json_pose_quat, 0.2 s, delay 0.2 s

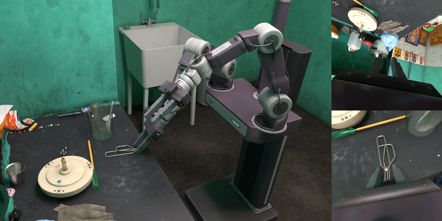R 573 -55 17, 60 -10 -79, -16 -99 0, 36. L 596 157 316, 84 23 -48, -27 96 -1, 29. Camera 933 951 896, -37 -76 -54, -91 42 3
{"right": {"position": [0.573, -0.055, 0.017], "rotation": [0.027, 0.943, -0.076, 0.323], "gripper": 0.036}, "left": {"position": [0.596, 0.157, 0.316], "rotation": [0.504, -0.118, 0.853, 0.066], "gripper": 0.029}}

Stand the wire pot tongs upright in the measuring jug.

{"right": {"position": [0.573, -0.054, 0.016], "rotation": [0.027, 0.943, -0.076, 0.322], "gripper": 0.000}}
